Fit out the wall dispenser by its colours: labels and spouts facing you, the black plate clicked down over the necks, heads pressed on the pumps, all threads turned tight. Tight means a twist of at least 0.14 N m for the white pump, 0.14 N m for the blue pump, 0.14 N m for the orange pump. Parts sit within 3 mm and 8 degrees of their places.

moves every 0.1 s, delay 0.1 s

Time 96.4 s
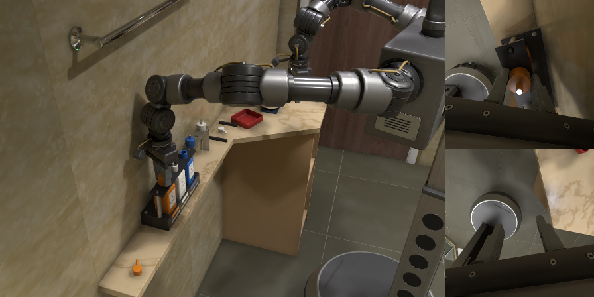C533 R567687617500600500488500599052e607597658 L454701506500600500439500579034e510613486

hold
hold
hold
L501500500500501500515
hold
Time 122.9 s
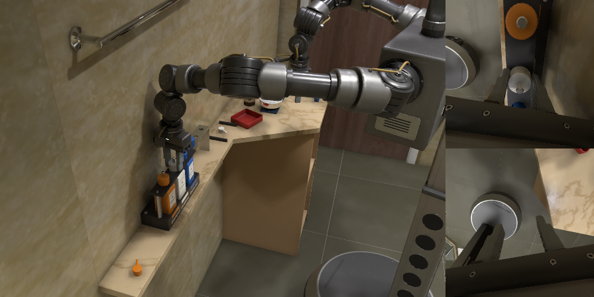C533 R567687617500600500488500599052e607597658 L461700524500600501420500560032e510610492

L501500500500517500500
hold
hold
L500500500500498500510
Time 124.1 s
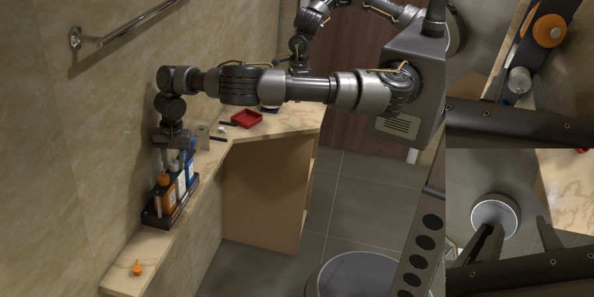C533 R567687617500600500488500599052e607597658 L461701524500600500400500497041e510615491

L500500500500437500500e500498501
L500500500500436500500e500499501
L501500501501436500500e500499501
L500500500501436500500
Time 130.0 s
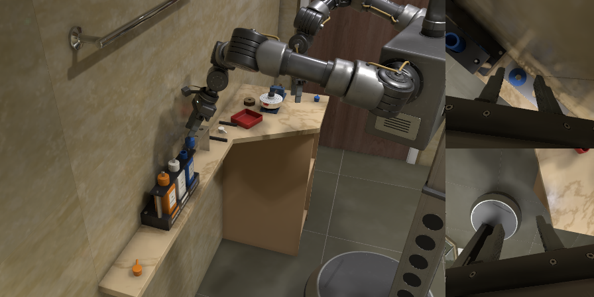C533 R567687617500600500488500599052e607597658 L469698571454589491480500598048e514607527

L500521500
L501516500
hold
L500502500
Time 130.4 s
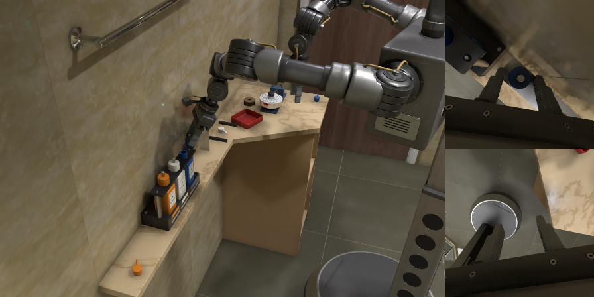C533 R567687618500600500488500599052e607597658 L469707571455589490480500598048e513614528

L500500500
hold
hold
L500500500500501501476
hold
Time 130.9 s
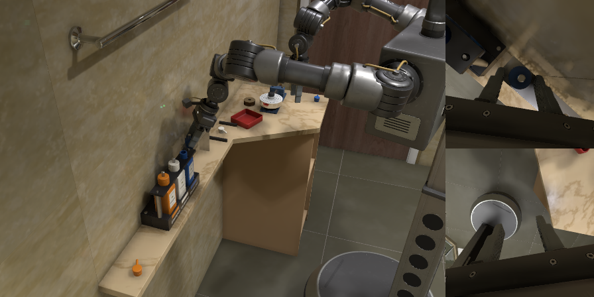C533 R567687618500600500488500599052e607597658 L469707571454589491480500598048e513614528

L500499500500500500500
hold
L500491500
L500477500
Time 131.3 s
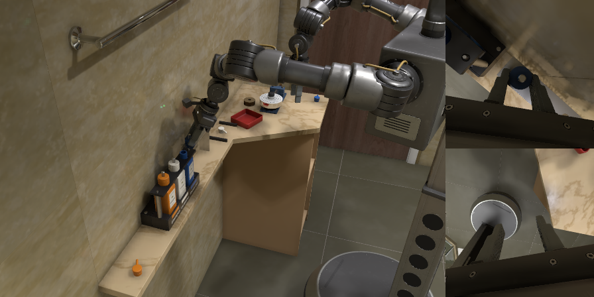C533 R567687618500600500488500599052e607597658 L469707571454588491481500598033e513614528

L500459500
L501446500
L501438498
L500436495
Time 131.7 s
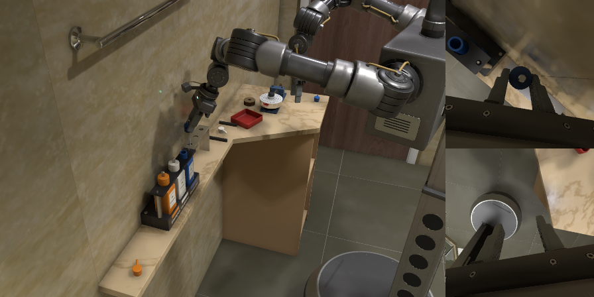C533 R567687618500600500488500599052e607597658 L469690571454588491481500598033e514605525

L498442484e508460481
L496453467e508459469
L495466451e504469454
L494477442e501483445
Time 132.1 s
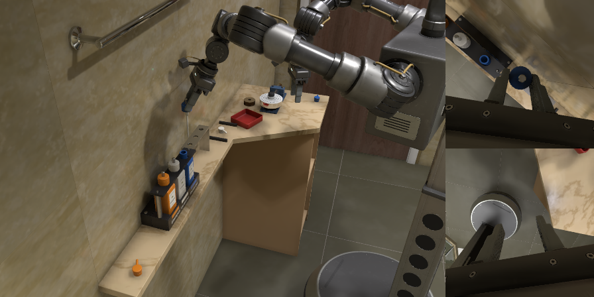C533 R567687618500600500488500599052e607597658 L468668563454588491481500598033e517589517

L494491446e499495449
L495503460
L497509477
hold
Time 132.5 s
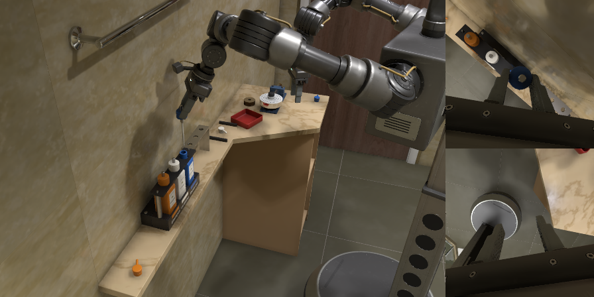C533 R567687617500600500488500599052e607597658 L466665543454588491481500598033e517585497

hold
L501499501
hold
L500501499
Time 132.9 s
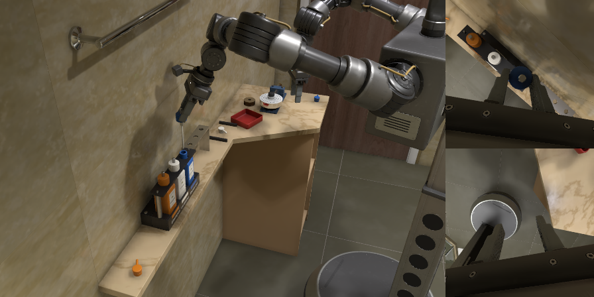C533 R567687618500600500488500599052e607597658 L466666542454588491481500598033e517586495

L500507500
L501515500
L501521500
L501524500
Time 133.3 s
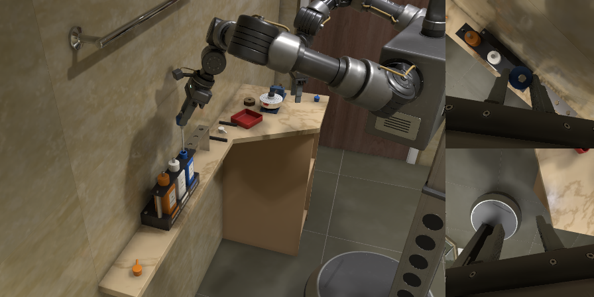C533 R567687618500600500488500599052e607597658 L466670542454588491481500598033e516588495

L500529500
L500533500
L500535499
L500534500
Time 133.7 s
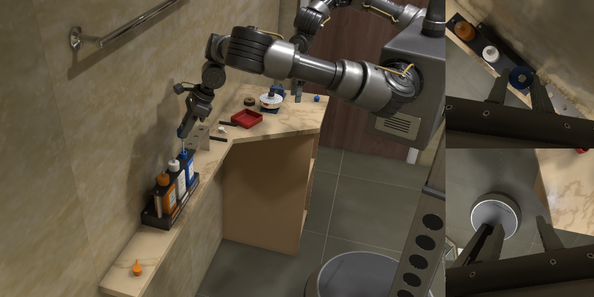C533 R567687617500600500488500599052e607597658 L466682542454588491481500598033e514594496

L501531500
L501526500e495521501
L501515500
L500506500
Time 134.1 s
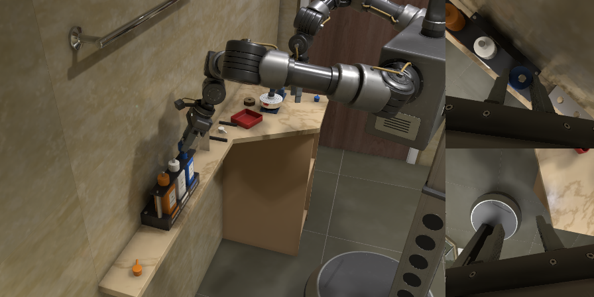C533 R567687618500600500488500599052e607597658 L467694542454588491481500598033e511603497

hold
hold
hold
hold
L500500500
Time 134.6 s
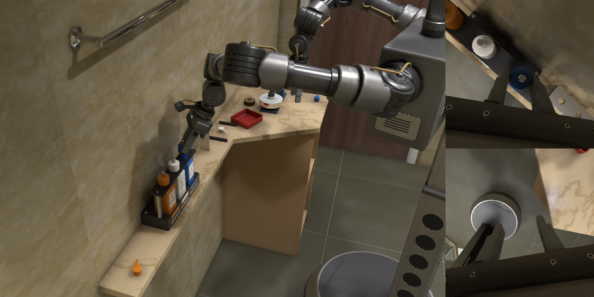C533 R567687618500600500488500599052e607597658 L466695542454588491481500598033e511604497

L500501500500500499500
L500503500
L501504500
L501505500
L500505500
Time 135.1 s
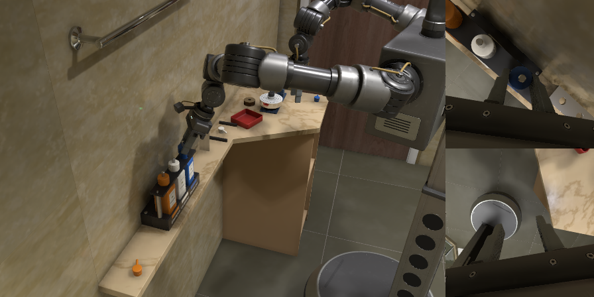C533 R567687618500600500488500599052e607597658 L466696542455589491481500598033e511605497

L500504500
L500503500
hold
hold
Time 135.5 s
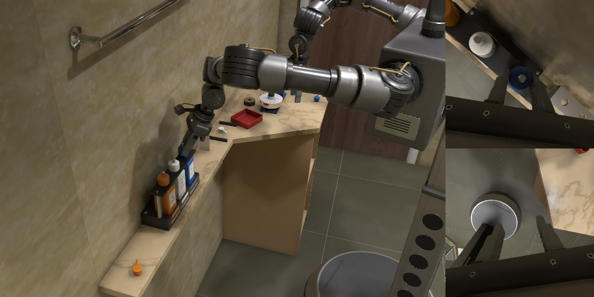C533 R567687618500600500488500599052e607597658 L466698542455589491481500598033e511606497

hold
L500499500500500500510
L500499500500500500509
hold
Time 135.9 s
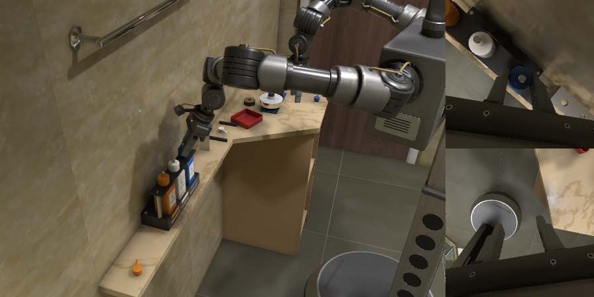C533 R567687618500600500488500599052e607597658 L466698542455589491481500598041e510606497

L501500500
L501500500500498500500
L500501500502487495500
L500501500504474490500
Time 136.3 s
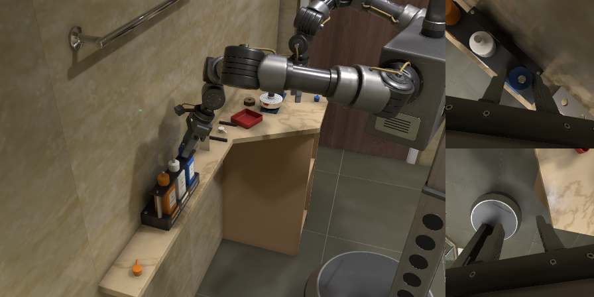C533 R567687617500600500488500599052e607597658 L467698542456589490478500598042e510606498

L501501500506465488500
L501501500507462487500
L501501499509461488500e500505517
L501502499511462489500
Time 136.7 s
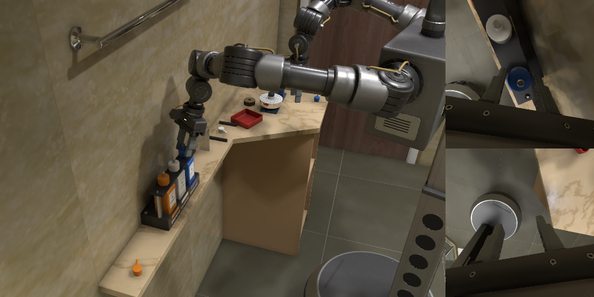C533 R567687618500600500488500599052e607597658 L467698542479596482435500576042e510609505

L501501500512462491500e499506502
L501501500513461493500
L501501501512461496500e499502485
L501501500510461498500
